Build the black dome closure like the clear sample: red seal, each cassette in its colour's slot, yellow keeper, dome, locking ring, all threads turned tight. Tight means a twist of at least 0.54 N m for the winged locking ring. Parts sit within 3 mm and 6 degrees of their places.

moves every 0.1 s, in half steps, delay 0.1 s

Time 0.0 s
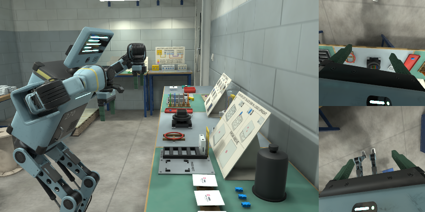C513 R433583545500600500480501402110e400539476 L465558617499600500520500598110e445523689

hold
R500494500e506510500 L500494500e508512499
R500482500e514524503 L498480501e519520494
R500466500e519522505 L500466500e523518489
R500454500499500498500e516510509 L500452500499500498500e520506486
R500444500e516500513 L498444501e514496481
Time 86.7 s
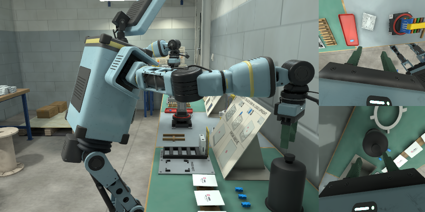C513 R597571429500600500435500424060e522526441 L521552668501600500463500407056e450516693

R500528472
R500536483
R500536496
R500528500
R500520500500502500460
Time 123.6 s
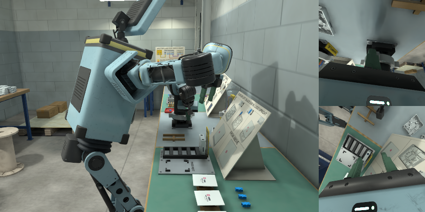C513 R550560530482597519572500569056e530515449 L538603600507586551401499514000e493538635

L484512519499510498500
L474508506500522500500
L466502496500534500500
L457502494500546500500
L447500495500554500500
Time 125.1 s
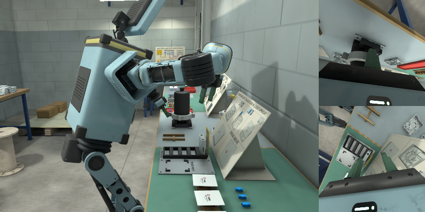C513 R550560530482597519572500569056e530515449 L509606625551586507485501599000e462522686

L536500563503552501500e418500543
L542500552500546500500e452494521
L543500537500538500500e481492507
L538498526502530499500e498494501
L529498514502520499500e507494497
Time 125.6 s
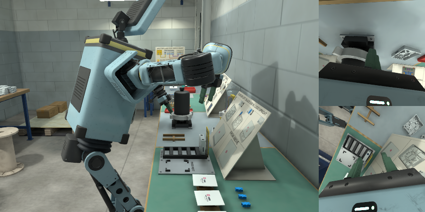C513 R550560530482597519572500569056e530515449 L517606639548586483533501595000e444520696

L518498508500512500500e510492494
L510498504e507494495
Le502498499
hold
hold
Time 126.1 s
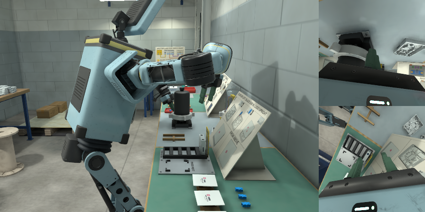C513 R550560530482597519572500570056e530515449 L522606641546586478543501590000e445518695

L496498500502496499500
L486498497502488499500
L472496494500478500500
L457494489500470500500
L444490473500458500500
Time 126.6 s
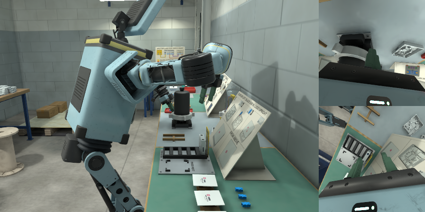C513 R550560530482597519572500569056e530515449 L519605640548586482534500594000e443521697

L437488456500446500500
L449490432499438498500e561546474
L466496410499434498500e615554442
L491498400500432500500
L513502398500430500500
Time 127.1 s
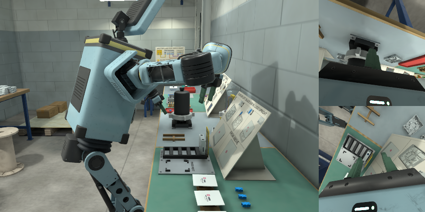C513 R550560530482597519572500570056e530515449 L505603626551586507485500599000e453533692

L537500404500430500500e632544362
L556500413500430500500e614502358
L576500431500430500500e591470367
L587500448500430500500e569456380
L591500468498432501500e546468400
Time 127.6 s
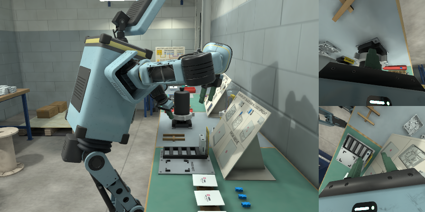C513 R550560530482597519572500570056e530515449 L516603602536586537428500570000e486539656

L588498489498436501500e527492421
L573500505500444500500
L555502515499452498500
L533508524499468498500
L513512532499482498500
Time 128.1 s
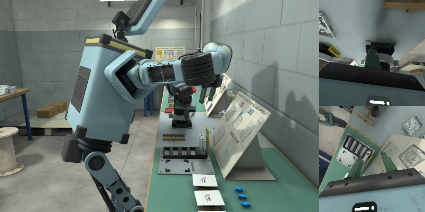C513 R550560530482597519572500570056e530515449 L537603598509586550402499520000e493537635

L496514527500496500500
L484512519500510500500
L474508506500524500500
L466504496500534500500
L455502496500546500500
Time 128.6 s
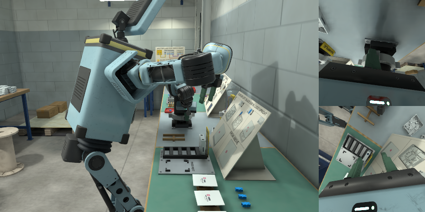C513 R550560530482597519572500569056e530515449 L536606603510586550402500520000e492538640

L445500498500554500500
L436500508500558500500
L429500517500562500500
L433500533500564500500
L439500548500564500500e447480594
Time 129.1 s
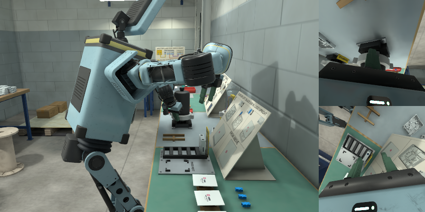C513 R550560530482597519572500569056e530515449 L521606605534586539424500565000e487532655

L452500562501564502500e430478605
L463500570501562502500
L480500575500560500500
L493500576502560499500
L511500575503558501500e391472578
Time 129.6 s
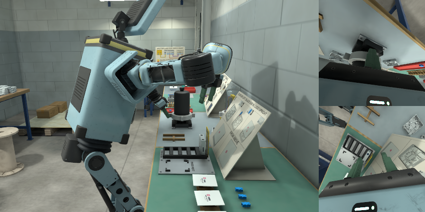C513 R550560530482597519572500569056e530515449 L509606619549586516469501595000e468524682

L526500571503556501500e396492563
L538500563501552502500e420498542
L542500552501548502500e454494520
L543498537502540499500e480494508
L538498526501530497500e496494501
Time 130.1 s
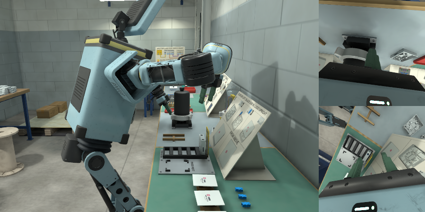C513 R550560530482597519572500569056e530515449 L515606637549586486526501597000e445520696

L530498516501520497500e506494498
L519498510502512499500e510492494
L510498504
hold
hold
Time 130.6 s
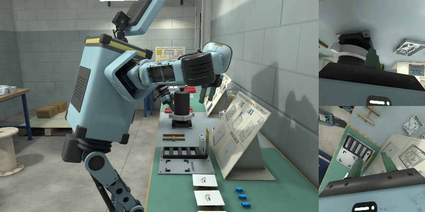C513 R550560530482597519572500570056e530515449 L522606641547586478542500591000e445518695

hold
L493500498500496500500
L484498498500490500500
L472496494500480500500
L459492488500468500500
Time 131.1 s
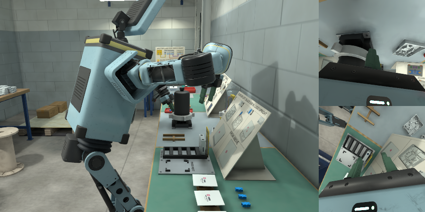C513 R550560530482597519572500570056e530515449 L520606641547586480539500592000e444520696

L444490473500456500500
L440488457500448500500
L449490432500440500500e562546473
L465494411498434501500e616554441
L491498400499430498500e646562406
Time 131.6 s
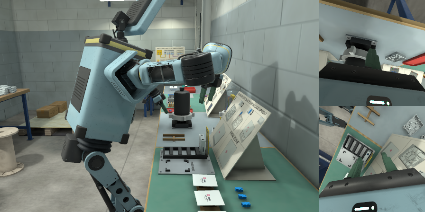C513 R550560530482597519572500570056e530515449 L506603631551586501498500600000e446530696

L514502400500432500500e645566378
L539500403500430500500e632542362
L556502413501428502500e616506357
L575498429500428500500e593468364
L586500446500430500500e568456378
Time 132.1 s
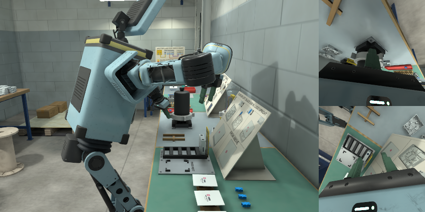C513 R550560530482597519572500570056e530515449 L512603605540586532438500578000e482541664

L591498470500432500500e545468401
L586500490499436498500e527494422
L573500505499444498500
L555502515498454501500
L533506524499468498500
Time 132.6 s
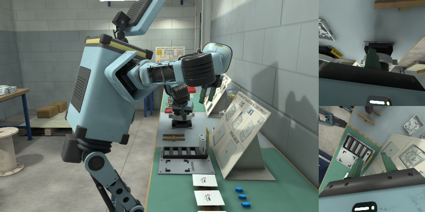C513 R550561530482597519572500570056e530515449 L534603598514586550404499528000e493536638

L512514530499482498500
L496514527500498500500
L484512519500510500500
L474508506499524498500
L466504496500536500500
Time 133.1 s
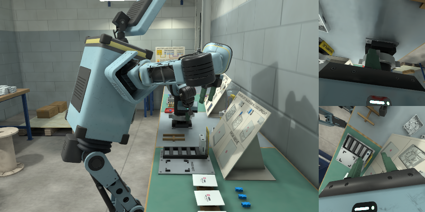C513 R550560530482597519572500569056e530515449 L537605603507586551401500515000e493538639

L455500494500546500500
L443500497500556500500
L434500507500560500500
L432500518500560500500
L438500533501560502500
